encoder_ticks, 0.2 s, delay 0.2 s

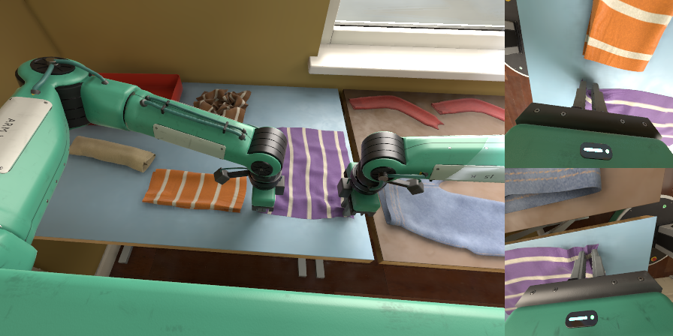R joints 88 52 -111 128 -106 73 -11, 422 -214 14, 0 0 -100, -100 1 0, 12. L joints 84 19 -104 116 78 -78 9, 417 -1 15, 0 0 -100, 100 0 0, 11. Torso joints 552. Base. Head 4 54. Camera 127 4 573, 58 4 -81, 7 -100 0
3054,2639,780,3506,847,2880,1924,12,3004,2261,859,3364,2931,1163,2152,11,552,0,0,2048,2094,2662

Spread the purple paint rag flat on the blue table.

3048,2645,776,3518,833,2878,1934,24,3002,2255,855,3373,2926,1158,2162,21,551,0,0,2048,2095,2662
